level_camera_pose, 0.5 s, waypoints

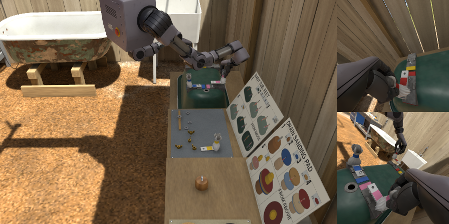R 335 997 1707, -9 99 6, -43 -9 90, 12, tips 15 32 124, 21 58 125, 5 59 125, -12 43 55, -28 40 51. L 116 989 2009, 10 99 2, -82 10 -56, 12, tips 15 -32 124, 21 -58 125, 5 -59 125, -12 -43 56, -28 -40 51. Base. Camera 1111, -2 60 80, 100 3 0
R584749677491599506457491590012t500500500i500500500m500500500r500500500l500500500 L529747752510599502418510444012t500500500i500500500m500500500r500500500l500500500 B500500500

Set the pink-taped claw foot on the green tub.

R584749677491599506457491590000t505535484i498481491m500481489l500499500 L529751753511599502418510444000t505467485i498518492m500522486
